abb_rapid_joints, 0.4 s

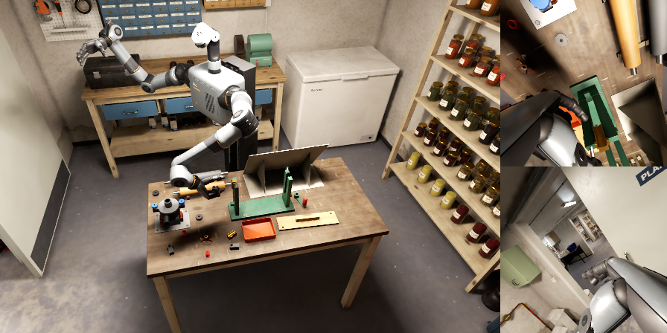R joints 25 55 46 100 -95 87 -120, 487 -379 629, 43 85 -29, 89 -45 1, 96, tips 17 -13 122, 29 106 123, 6 107 125, -18 107 121. L joints 92 77 -116 107 110 -102 24, 349 390 229, -94 32 -8, -12 -11 99, 40, tips 17 -8 124, 27 -85 125, 6 -44 75, -13 -40 67. Torso joints 747. Base. Camera 997 1244 1288, -52 -54 -66, -72 69 1
T_ROB_R: MoveAbsJ [24.8,55.1,46.3,100.0,-95.1,87.3,-120.5], vmax, fine, tool0;
T_ROB_R: g_MoveTo 96.0;
T_ROB_R: Set_thumb [16.8,-12.7,121.9];
T_ROB_R: Set_index [29.1,106.0,123.5];
T_ROB_R: Set_middle [5.6,107.0,124.6];
T_ROB_R: Set_ring [-18.0,106.8,121.1];
T_ROB_L: MoveAbsJ [92.3,77.3,-115.7,107.3,109.8,-102.1,24.0], vmax, fine, tool0;
T_ROB_L: g_MoveTo 40.2;
T_ROB_L: Set_thumb [17.2,-7.5,124.0];
T_ROB_L: Set_index [27.0,-84.8,125.3];
T_ROB_L: Set_middle [5.6,-43.6,75.2];
T_ROB_L: Set_ring [-13.1,-39.9,66.6];
Set_torso [747.2];
Set_base [0.0,0.0,0.0];

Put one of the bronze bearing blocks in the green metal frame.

T_ROB_L: MoveAbsJ [92.0,77.9,-116.0,108.3,109.4,-101.5,24.4], vmax, fine, tool0;
T_ROB_L: Set_thumb [17.3,-7.5,124.1];
T_ROB_L: Set_index [27.1,-84.6,125.3];
T_ROB_L: Set_middle [5.6,-43.6,75.3];
T_ROB_L: Set_ring [-13.3,-39.9,66.0];
